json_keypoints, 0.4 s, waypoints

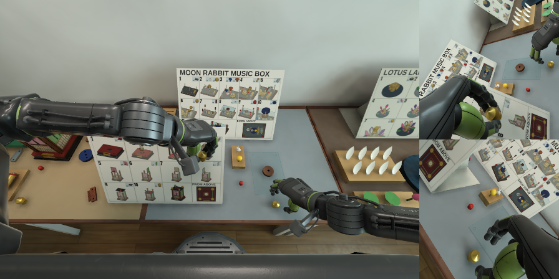R 273 -239 71, -1 0 -100, 92 40 -1, 46, tips 15 16 124, 24 77 125, 6 77 125, -10 40 66, -21 39 60. L 343 18 255, -1 -1 -100, -64 77 0, 18, tips 16 -27 125, 24 -61 126, 6 -59 125, -10 -43 56, -22 -42 51. Base. Head 0 55. Camera 94 -1 683, 57 0 -82, 0 -100 0
{"right": {"points": [273.8, -238.7, 190.9, 242.9, -251.9, 71.1, 303.1, -225.4, 70.7], "thumb": [15.3, 16.3, 124.0], "index": [23.6, 77.3, 125.2], "middle": [6.0, 77.0, 125.2], "ring": [-9.7, 39.8, 66.4], "little": [-21.3, 39.1, 59.9]}, "left": {"points": [343.4, 18.7, 375.0, 330.7, 32.5, 254.9, 354.9, 3.5, 255.0], "thumb": [16.1, -27.5, 124.7], "index": [23.9, -61.0, 125.6], "middle": [6.2, -59.4, 125.2], "ring": [-9.9, -43.0, 55.6], "little": [-22.0, -41.9, 51.0]}, "base": [0.0, 0.0, 0.000], "head": [0.001, 0.960]}

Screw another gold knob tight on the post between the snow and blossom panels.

{"right": {"points": [273.7, -235.7, 161.3, 242.8, -248.9, 41.5, 303.1, -222.3, 41.2], "thumb": [15.4, 16.1, 124.0], "index": [23.6, 77.0, 125.2], "middle": [6.0, 77.2, 125.2], "ring": [-9.7, 39.9, 66.4], "little": [-20.9, 39.2, 60.3]}, "left": {"points": [343.5, 19.0, 375.1, 335.5, 27.1, 255.1, 350.3, 9.4, 255.1], "thumb": [15.2, -40.4, 120.8], "index": [23.0, -55.7, 124.2], "middle": [6.3, -52.0, 122.5], "ring": [-10.7, -42.6, 55.8], "little": [-21.5, -41.5, 51.2]}, "base": [0.0, 0.1, 0.000], "head": [-0.002, 0.958]}
